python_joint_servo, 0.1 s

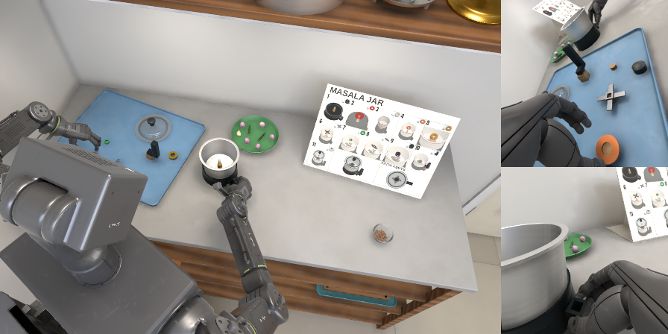R joints 29 5 -64 75 -11 -40 108, 525 131 24, 18 68 -71, 97 -25 0, 16, tips 13 23 105, 20 52 105, 5 52 105, -8 36 47, -18 35 43. L joints -44 63 31 74 114 -60 -84, 294 583 62, 0 0 -100, -81 59 0, 40, tips 13 -13 104, 20 -66 106, 5 -66 105, -8 -34 56, -18 -33 50. Torso joints 796. Base. Camera 43 -269 1082, 45 31 -83, 62 -78 5
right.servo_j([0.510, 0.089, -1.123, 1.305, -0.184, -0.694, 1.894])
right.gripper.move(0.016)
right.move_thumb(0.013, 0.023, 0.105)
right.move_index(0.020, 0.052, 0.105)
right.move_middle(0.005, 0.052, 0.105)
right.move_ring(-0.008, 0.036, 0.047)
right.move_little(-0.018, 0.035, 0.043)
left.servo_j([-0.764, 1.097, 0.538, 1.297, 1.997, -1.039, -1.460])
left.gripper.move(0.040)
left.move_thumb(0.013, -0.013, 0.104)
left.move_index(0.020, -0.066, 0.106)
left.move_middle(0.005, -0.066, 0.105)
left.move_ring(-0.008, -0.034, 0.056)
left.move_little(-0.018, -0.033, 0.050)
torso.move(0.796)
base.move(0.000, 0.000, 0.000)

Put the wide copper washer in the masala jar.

right.servo_j([0.510, 0.090, -1.123, 1.306, -0.185, -0.695, 1.894])
right.gripper.move(0.001)
right.move_thumb(0.014, 0.041, 0.099)
right.move_index(0.018, 0.042, 0.102)
right.move_middle(0.004, 0.043, 0.101)
right.move_ring(-0.008, 0.037, 0.047)
left.servo_j([-0.664, 1.078, 0.426, 1.229, 1.995, -1.022, -1.515])
left.gripper.move(0.045)
left.move_thumb(0.013, -0.011, 0.104)
left.move_index(0.020, -0.068, 0.106)
left.move_middle(0.005, -0.068, 0.105)
